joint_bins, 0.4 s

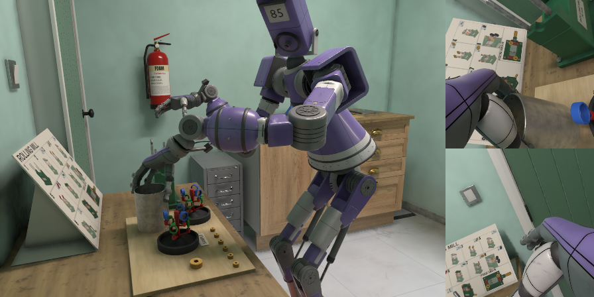R joints 47 5 25 130 40 -87 41, 528 -214 1078, 47 74 -49, 88 -45 16, 96, tips 15 -12 123, 21 106 124, 4 106 125, -13 107 122. L joints 88 47 -65 85 60 -50 -21, 651 231 906, 32 27 -91, -64 77 0, 83, tips 16 0 126, 22 -99 126, 4 -95 126, -12 -95 122. Torso joints 427. Base. Camera 707 1115 1224, -28 -94 -22, -96 29 -3

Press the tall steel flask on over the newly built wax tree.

128 128 128 128 128 128 128 255 128 128 128 128 128 128 128 128 128 128 128 128 149 131 138 138 141 99 127 181 128 128 128 128 128 128 128 128 128 128 128 128 128 128 128 128
